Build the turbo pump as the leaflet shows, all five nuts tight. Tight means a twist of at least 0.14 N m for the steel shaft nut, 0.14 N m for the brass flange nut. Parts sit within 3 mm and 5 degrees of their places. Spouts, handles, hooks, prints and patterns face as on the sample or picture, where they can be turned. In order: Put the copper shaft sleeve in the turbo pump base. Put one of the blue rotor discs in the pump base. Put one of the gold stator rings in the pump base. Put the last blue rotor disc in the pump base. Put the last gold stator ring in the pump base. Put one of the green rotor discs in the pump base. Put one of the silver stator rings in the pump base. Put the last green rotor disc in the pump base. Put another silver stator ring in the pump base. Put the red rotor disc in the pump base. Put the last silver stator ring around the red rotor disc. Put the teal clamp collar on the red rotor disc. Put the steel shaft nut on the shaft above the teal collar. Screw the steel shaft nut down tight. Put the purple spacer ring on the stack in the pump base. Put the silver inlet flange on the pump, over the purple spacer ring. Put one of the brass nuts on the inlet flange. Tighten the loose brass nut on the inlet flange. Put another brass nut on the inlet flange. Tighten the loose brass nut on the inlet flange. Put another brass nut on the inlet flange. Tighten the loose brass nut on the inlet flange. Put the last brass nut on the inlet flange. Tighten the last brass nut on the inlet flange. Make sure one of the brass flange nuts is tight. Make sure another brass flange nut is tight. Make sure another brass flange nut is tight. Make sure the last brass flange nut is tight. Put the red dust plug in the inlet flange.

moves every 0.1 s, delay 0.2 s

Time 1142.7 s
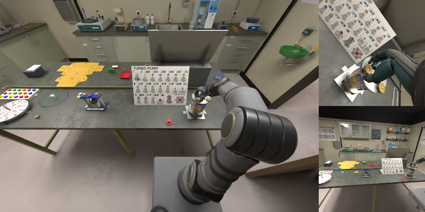C550 R564619371499600504472496596033t513517604i520562605m505562605e547546277 E500550

R500500501500426501500
R500501500500426501500
R500501500500428501500
R501502499500436500500
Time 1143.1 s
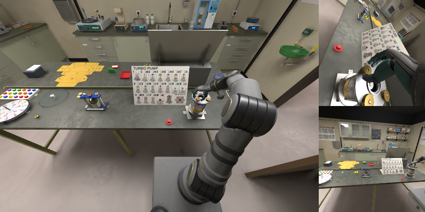C550 R564619371496600503412495547033t513517604i520562605m505562605e556553293 E500550

R501502500500447500500
R500502500499466500500
R500501500
hold
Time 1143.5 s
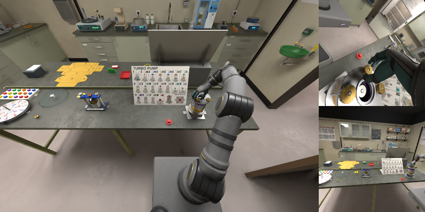C550 R564620371495600499404495473033t513517604i520562605m505562605e562567309 E500550

hold
hold
Rt500503500i500497500m500497500
Rt500505500i500495500m500495500
hold
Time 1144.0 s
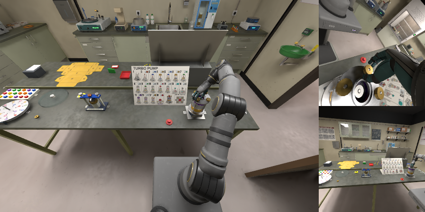C550 R564620371495600498409495459033t513517604i520562605m505562605e562571312 E500550

Rt500504500i500496500m500496500
Rt500501500i500499500m500500499
Rt501507498i500498499m500498499
Rt501513496i499495498m500495498
Rt501516495i499494498m500494498
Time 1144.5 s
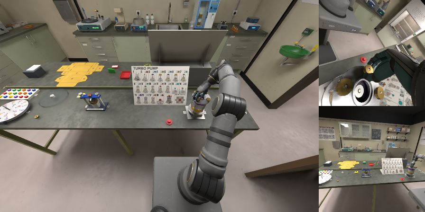C550 R564620371495600498409495460024t513520604i520557605m505557605e562571312 E500550

Rt501515496
R499499500501501500500t501515496i499494499m499494498
R499499500501502500500i499493499m499493498
R499499500500505500500t501516496
R499500500500510500500
R499500500500522500500
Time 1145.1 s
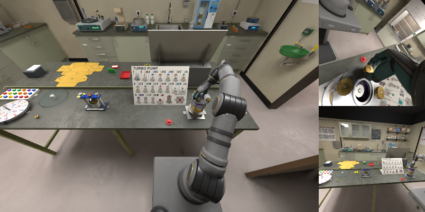C550 R564620371495600498408495460020t513522604i520555605m505555604e562570312 E500550

R499500500500536500500
R499500500500552500500
R499500500500564500500t500513497i500496499m500496499
R499500500500571500500t500514496i500495499m500495499
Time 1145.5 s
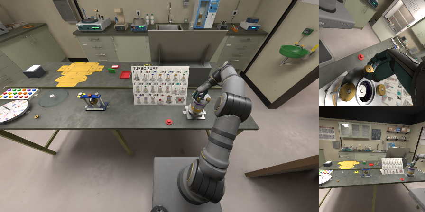C550 R564620371495600499402495480020t513522604i519555605m505555604e562566308 E500550

R499500500500574500500m500495498
R500500500500574500500i499496498
R500500500500572500500t501512497i499497499m500496499
R500500500501565500500t501511497i499498499m500497499
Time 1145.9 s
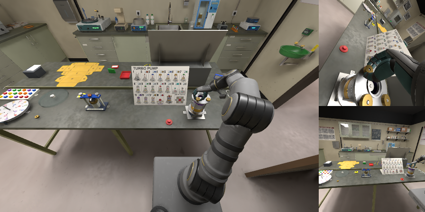C550 R564620371496600502415496552020t512522604i520554605m505555605e556552292 E500550

R500500500501557500500t502514496i499496499m500495498
R500500500500551499500t502515496i499495499m500494498
R500500500500545499500t502516495i499492498m500491497
R500500501500540499500t502515496m500490497
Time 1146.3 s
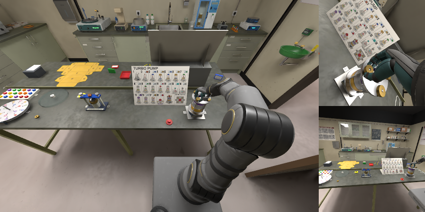C550 R564620371499600504476495597020t512523604i520555605m505556605e547545277 E500550

R500500501501536500500
R500500501500536500500
R500501501500540500500
R501500501500545499500t502512497i499493498m500492497
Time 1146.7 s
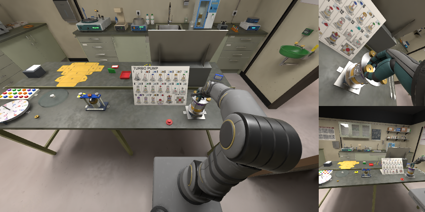C550 R564620371501600504524496597019t512524604i520555605m505556605e544545272 E500550

R501500501500551498500t503511497
R501500501499559498500t503510497i499494498
R501500501499567498500
R501500501499572499500
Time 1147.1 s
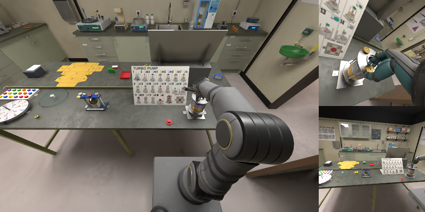C550 R564620371502600504566496575020t512524604i520556605m506557605e543545275 E500550

R501500501499574498500t501513496i499493498m499491497
R501500500499574499500t501515496i499492498m499491497
R501500500499572499500t501516495
R500500500499564499500
